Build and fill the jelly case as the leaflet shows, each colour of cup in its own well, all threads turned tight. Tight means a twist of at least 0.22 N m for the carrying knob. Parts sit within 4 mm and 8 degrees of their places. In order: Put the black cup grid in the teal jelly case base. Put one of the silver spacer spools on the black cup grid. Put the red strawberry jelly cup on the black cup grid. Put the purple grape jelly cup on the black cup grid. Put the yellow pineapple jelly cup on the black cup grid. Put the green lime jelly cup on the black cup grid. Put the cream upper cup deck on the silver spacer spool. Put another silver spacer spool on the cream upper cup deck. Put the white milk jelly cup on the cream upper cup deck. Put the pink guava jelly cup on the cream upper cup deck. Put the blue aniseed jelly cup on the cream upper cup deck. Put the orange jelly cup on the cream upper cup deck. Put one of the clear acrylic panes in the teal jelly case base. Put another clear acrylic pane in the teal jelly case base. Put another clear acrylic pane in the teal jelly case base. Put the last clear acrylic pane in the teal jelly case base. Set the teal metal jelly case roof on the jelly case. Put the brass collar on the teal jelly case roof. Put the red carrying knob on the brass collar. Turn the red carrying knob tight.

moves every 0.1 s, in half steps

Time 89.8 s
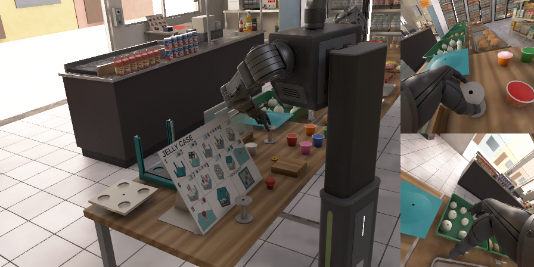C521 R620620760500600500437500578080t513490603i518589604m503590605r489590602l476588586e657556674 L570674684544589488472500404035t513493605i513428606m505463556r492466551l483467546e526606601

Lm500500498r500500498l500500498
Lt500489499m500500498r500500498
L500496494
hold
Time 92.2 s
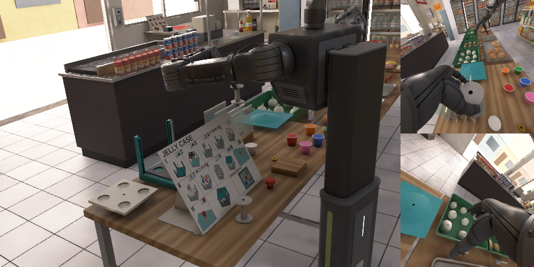C521 R620620760500600500437501578080t513490603i518589604m503590605r489590602l476588586e657556674 L529612658545589492481501402035t513493605i513427605m505462553r491465547l482465543e476577571

L385482425498496500500
L381492423
L379496421498496500500
L379500421e482500409
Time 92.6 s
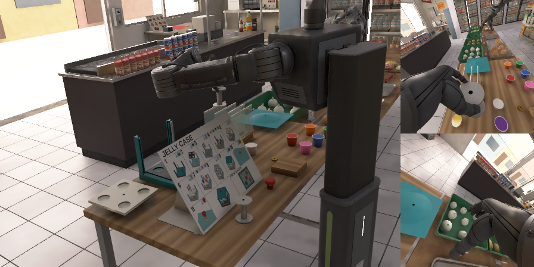C521 R620620760500600500437501578080t513490603i518589604m503590605r489590602l476588586e657556674 L509611646545589493484500401035t513493605i513427605m505462553r491465547l482465543e470577554

L379498421500496500500e486494409
L379500421500496500500e492494418
L379498421500496500500t502490500r500499499e495494428
L379498421500496500500
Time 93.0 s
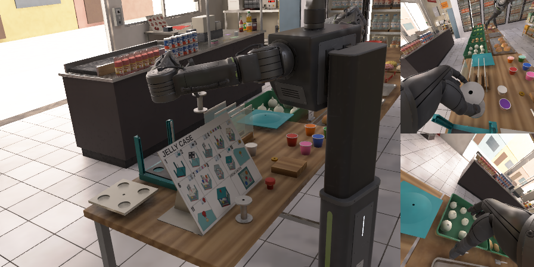C521 R620620760500600500437500578080t513490603i518589604m503590605r489590602l476588586e657556674 L489611632545589494486500401036t513493605i513428605m505462553r491464547l482465543e468576539

L379500421
L387498425500496500500
L395500431e501488468
L411498440
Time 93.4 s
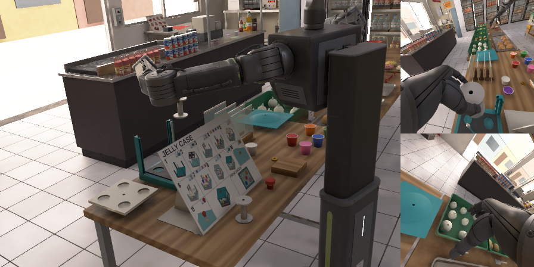C521 R620620760500600500437500578080t513490603i518589604m503590605r489590602l476588586e657556674 L469611620546589495488501401036t514493605i513428605m505462553r491464547l482465543e468575529

L426498451500498502500
L453498468
L477500483
hold
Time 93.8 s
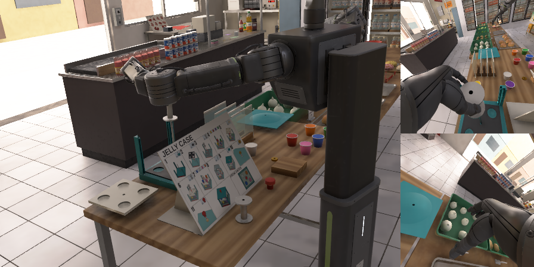C521 R620620759500600500437501578080t513490603i518589604m503590605r489590602l476588586e657556674 L461611615545589496489501401036t514493605i513428605m505462553r491464547l482465543e469574527

Lt500489499
hold
hold
hold
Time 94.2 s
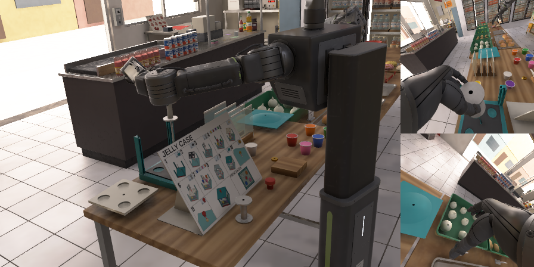C521 R620620760500600500437501578080t513490603i518589604m503590605r489590602l476588586e657556674 L461611615545589496489501401035t513493605i513428605m505462553r491464547l482465543e469574527

hold
L502498500
hold
hold
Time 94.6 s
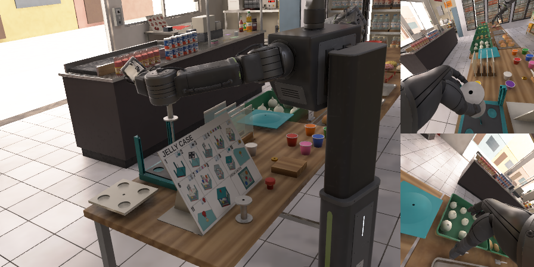C521 R620620760500600500437500578080t513490603i518589604m503590605r489590602l476588586e657556674 L461611616545589496489501401035t513493605i513428605m505462553r491464547l482465543e469574527

hold
hold
L502500496
L502504498
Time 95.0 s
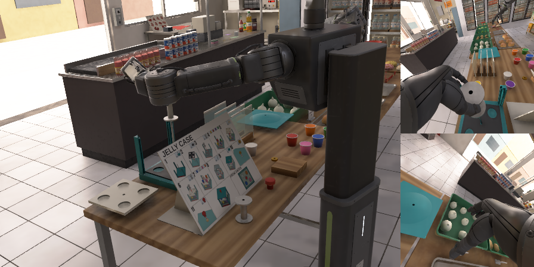C521 R620620760500600500437501578080t513490603i518589604m503590605r489590602l476588586e657556674 L461611616545589496489501401035t513493605i513428605m505462553r491464547l482465543e469574527

L502506498
L502508498
L500510498
L500510496
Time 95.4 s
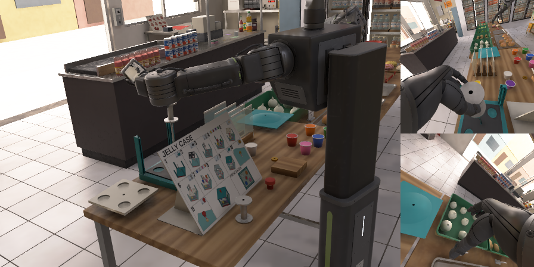C521 R620620760500600500437501578080t513490603i518589604m503590605r489590602l476588586e657556674 L461613616545589496489501401035t513493605i513428605m505462553r491464547l482465543e469575527

L500510496
L502508496
L502506498
hold
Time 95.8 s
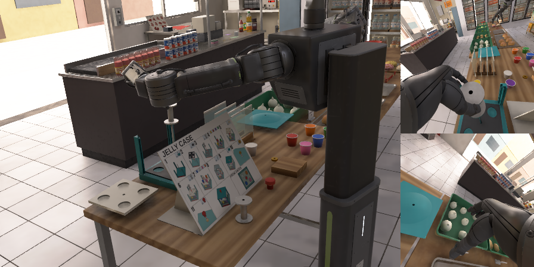C521 R620620760500600500437500578080t513490603i518589604m503590605r489590602l476588586e657556674 L461615616545589496489501401035t513493605i513428605m505462553r491464547l482465543e469575527

Lt499490499
hold
hold
L500516496
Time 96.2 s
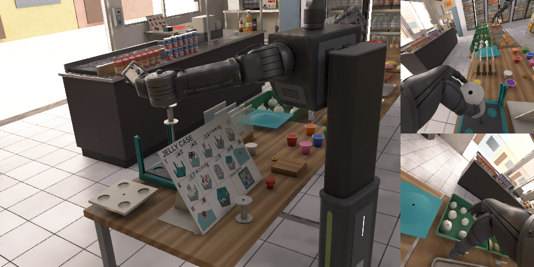C521 R620620760500600500437501578080t513490603i518589604m503590605r489590602l476588586e657556674 L461615616545589496489501401035t512493604i513428605m505462553r491464547l482465543e469575527

L500536496
L500560498
L500574498
L500584498
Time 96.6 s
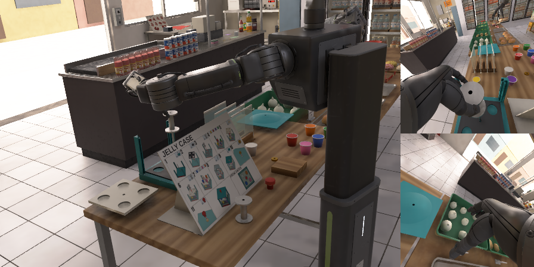C521 R620620760500600500437500578080t513490603i518589604m503590605r489590602l476588586e657556674 L461626616545589496489501401035t512493604i513428605m505462553r491464547l482465543e469579528

L500586498t502490500
L500588496
L500588496e505530520
L500586498
